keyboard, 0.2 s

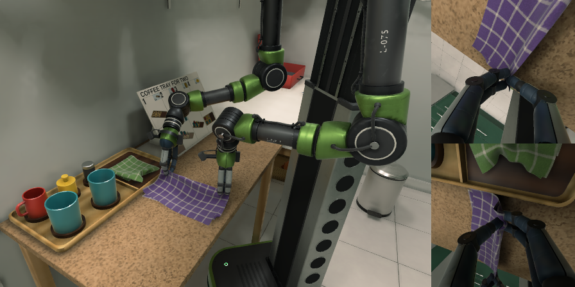R -142 537 782, -6 97 -25, 24 25 94, 0, tips 0 -8 146, 12 5 147, -12 4 147. L 51 535 675, -1 96 -27, 4 27 96, 0, tips 0 14 142, 12 3 145, -12 1 142. Base. Camera 592, 2 47 88, 100 -5 0

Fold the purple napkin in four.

R> d10 f14 w18 k3 L> d10 f15 w18 k3
